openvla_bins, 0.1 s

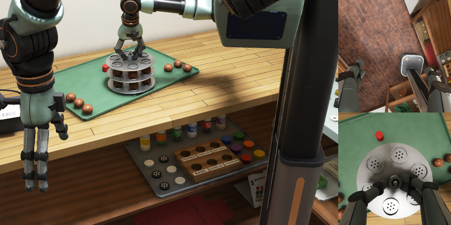R -146 -212 1551, -8 68 73, 90 -26 34, 22, tips 0 -21 145, 12 19 147, -12 17 146. L -217 81 763, 1 85 52, 9 -52 85, 126, tips 0 75 145, 12 -74 147, -12 -74 147. Base. Camera 1620, -1 -85 -52

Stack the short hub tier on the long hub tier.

128 128 128 128 128 128 53 128 128 128 128 129 128 128 129 128 128 128 128 128 128 128 255 128 128 128 128 128 128 128 128 128 128 128 128
